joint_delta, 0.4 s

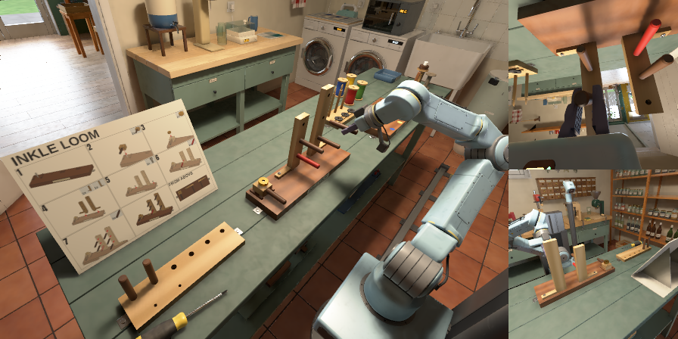R joints 96 60 137 118 -94 94 11, 405 -148 181, 65 0 -76, -3 100 -2, 14. Torso joints 274. Camera 140 576 601, 51 -57 -65, -72 -70 5

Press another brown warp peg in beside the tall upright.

R484490476481491491515486
